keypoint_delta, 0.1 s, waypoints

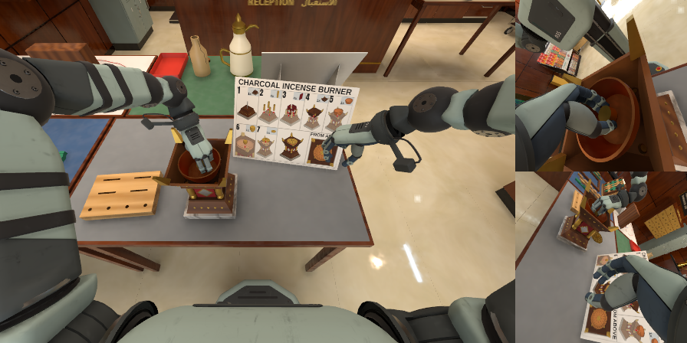R 193 387 300, 1 100 -1, -86 1 51, 26, tips 13 20 104, 20 58 105, 6 58 105, -8 34 55. L -157 462 338, 0 100 1, -57 0 82, 20, tips 12 -21 105, 20 -55 106, 5 -53 104, -8 -36 47. Base. Head 0 55. Camera 656, 0 82 57, 100 0 0

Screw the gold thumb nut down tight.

R500500499504499499495499502t500500500i500500500m500500500r500500500 L502500498516499492481499506t500498500i500501500m500501500r500500500 B500500500 E499500
